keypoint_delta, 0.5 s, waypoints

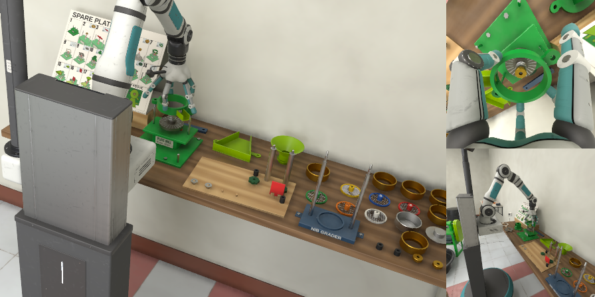R -53 940 1771, 1 100 0, 39 0 92, 105, tips 0 -61 147, 97 -31 142, 36 49 147, -36 48 146, -95 -31 143. Base. Camera 1119, 7 53 84, 99 -13 0

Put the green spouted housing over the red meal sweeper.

R500536501507500513495500485t500515499i501500499m491490499r507488499l495499496 B500500500
